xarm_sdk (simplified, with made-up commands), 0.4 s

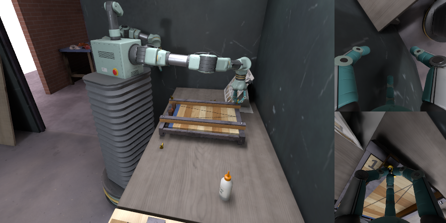R 358 -696 132, 0 0 -100, -86 -51 0, 6, tips 0 -13 143, 12 8 144, -5 3 140. L 547 33 220, 23 -8 -97, -93 -31 -20, 100, tips 0 58 147, 51 -29 146, -50 -29 147. Base. Camera -790 -963 663, 71 51 -48, 57 -82 -3
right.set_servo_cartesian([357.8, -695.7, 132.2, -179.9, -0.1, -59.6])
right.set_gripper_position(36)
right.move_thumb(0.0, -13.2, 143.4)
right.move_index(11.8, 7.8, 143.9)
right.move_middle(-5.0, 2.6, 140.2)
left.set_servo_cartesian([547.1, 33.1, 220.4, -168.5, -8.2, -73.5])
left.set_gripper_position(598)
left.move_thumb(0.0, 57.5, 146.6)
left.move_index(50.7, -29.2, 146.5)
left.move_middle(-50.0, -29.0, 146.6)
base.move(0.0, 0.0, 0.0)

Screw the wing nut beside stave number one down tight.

right.set_servo_cartesian([360.7, -692.6, 131.7, -179.9, 0.0, -81.3])
right.set_gripper_position(78)
right.move_thumb(0.0, -16.3, 144.7)
right.move_index(12.2, 6.9, 144.3)
right.move_middle(-12.9, 6.9, 144.6)
left.set_servo_cartesian([547.1, 33.2, 220.5, -168.5, -8.2, -73.5])
left.set_gripper_position(599)
left.move_thumb(0.0, 57.7, 146.2)
left.move_index(50.9, -29.1, 146.2)
left.move_middle(-50.6, -29.1, 146.5)
base.move(-0.1, 0.0, 0.0)
